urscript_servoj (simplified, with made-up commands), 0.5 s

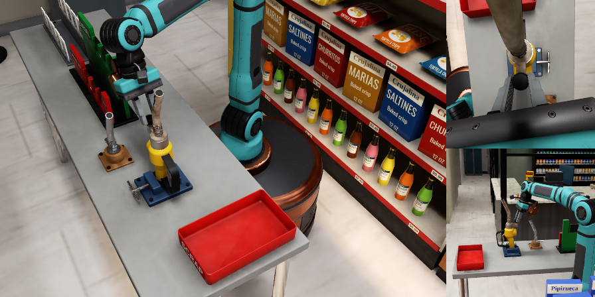R joints -41 -7 100 20 82 101, 420 411 1037, -16 30 -94, 88 47 0, 26. Camera 414 1374 1789, -14 -72 -68, -98 20 -1
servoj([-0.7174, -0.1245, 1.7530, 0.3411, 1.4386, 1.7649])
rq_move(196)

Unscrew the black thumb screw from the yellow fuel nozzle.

servoj([-0.7495, -0.0063, 1.6299, 0.2692, 1.7496, 0.8534])
rq_move(216)
